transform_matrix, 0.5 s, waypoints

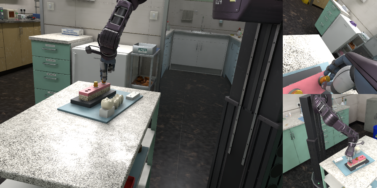R 397 -363 81, 0 2 -100, -14 -99 -2, 11, tips 12 27 105, 20 51 106, 4 49 105, -8 36 47, -18 35 43. Base. Camera 576 609 360, -32 -89 -32, -95 31 8
matrix: 0.990 -0.140 0.002 0.397 -0.140 -0.990 0.024 -0.363 -0.002 -0.024 -1.000 0.081; gripper: 0.011; thumb: 0.012 0.027 0.105; index: 0.020 0.051 0.106; middle: 0.004 0.049 0.105; ring: -0.008 0.036 0.047; little: -0.018 0.035 0.043
base: 0.000 0.000 0.000

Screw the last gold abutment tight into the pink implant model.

matrix: 0.633 0.774 -0.017 0.397 0.774 -0.633 0.018 -0.363 0.003 -0.024 -1.000 0.080; gripper: 0.019; thumb: 0.012 0.024 0.105; index: 0.020 0.055 0.106; middle: 0.004 0.054 0.105; ring: -0.008 0.036 0.050; little: -0.018 0.033 0.046
